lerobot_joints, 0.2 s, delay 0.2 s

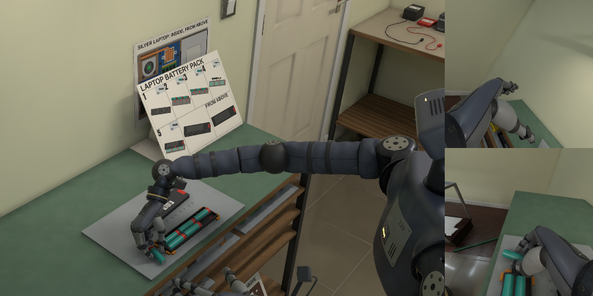R joints 72 23 -74 33 119 -66 -35, 682 -153 28, -32 38 -87, 76 65 0, 9, tips 15 30 124, 15 64 125, 6 44 74, -10 40 66, -21 39 60. L joints 20 17 9 133 35 -63 70, 550 204 315, 59 -79 -17, -80 -55 -23, 96, tips 15 12 123, 21 -106 124, 4 -106 125, -13 -107 122, -28 -104 102. Torso joints 630. Camera 554 959 1113, -2 -83 -55, -100 -1 7
{"right_j1.pos": 72.4, "right_j2.pos": 22.8, "right_j3.pos": -73.9, "right_j4.pos": 33.2, "right_j5.pos": 119.3, "right_j6.pos": -65.7, "right_j7.pos": -34.6, "right_grip.pos": 9, "right_thumb_x.pos": 14.9, "right_thumb_y.pos": 29.6, "right_thumb_z.pos": 124.5, "right_index_x.pos": 15.3, "right_index_y.pos": 63.7, "right_index_z.pos": 125.2, "right_middle_x.pos": 6.1, "right_middle_y.pos": 43.6, "right_middle_z.pos": 74.2, "right_ring_x.pos": -10.0, "right_ring_y.pos": 40.1, "right_ring_z.pos": 66.0, "right_little_x.pos": -21.1, "right_little_y.pos": 38.9, "right_little_z.pos": 59.6, "left_j1.pos": 20.2, "left_j2.pos": 16.6, "left_j3.pos": 9.4, "left_j4.pos": 132.8, "left_j5.pos": 35.5, "left_j6.pos": -63.4, "left_j7.pos": 70.1, "left_grip.pos": 100, "left_thumb_x.pos": 15.0, "left_thumb_y.pos": 12.0, "left_thumb_z.pos": 123.1, "left_index_x.pos": 21.1, "left_index_y.pos": -105.6, "left_index_z.pos": 124.2, "left_middle_x.pos": 4.0, "left_middle_y.pos": -106.2, "left_middle_z.pos": 125.3, "left_ring_x.pos": -12.6, "left_ring_y.pos": -106.9, "left_ring_z.pos": 121.5, "left_little_x.pos": -28.2, "left_little_y.pos": -104.4, "left_little_z.pos": 102.2, "t1.pos": 629.8}

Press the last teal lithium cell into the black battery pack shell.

{"right_j1.pos": 72.3, "right_j2.pos": 21.1, "right_j3.pos": -73.6, "right_j4.pos": 30.2, "right_j5.pos": 119.4, "right_j6.pos": -66.2, "right_j7.pos": -36.1, "right_grip.pos": 10, "right_thumb_x.pos": 14.8, "right_thumb_y.pos": 29.7, "right_thumb_z.pos": 124.4, "right_index_x.pos": 15.1, "right_index_y.pos": 64.2, "right_index_z.pos": 125.2, "right_middle_x.pos": 6.0, "right_middle_y.pos": 43.7, "right_middle_z.pos": 73.5, "right_ring_x.pos": -10.1, "right_ring_y.pos": 40.1, "right_ring_z.pos": 65.4, "right_little_x.pos": -20.8, "right_little_y.pos": 38.8, "right_little_z.pos": 59.7, "left_j1.pos": 20.2, "left_j2.pos": 16.6, "left_j3.pos": 9.4, "left_j4.pos": 132.8, "left_j5.pos": 35.4, "left_j6.pos": -63.4, "left_j7.pos": 70.2, "left_grip.pos": 100, "left_thumb_x.pos": 15.0, "left_thumb_y.pos": 12.0, "left_thumb_z.pos": 123.1, "left_index_x.pos": 21.1, "left_index_y.pos": -105.6, "left_index_z.pos": 124.2, "left_middle_x.pos": 4.0, "left_middle_y.pos": -106.2, "left_middle_z.pos": 125.3, "left_ring_x.pos": -12.6, "left_ring_y.pos": -106.9, "left_ring_z.pos": 121.5, "left_little_x.pos": -28.2, "left_little_y.pos": -104.4, "left_little_z.pos": 102.2, "t1.pos": 629.8}
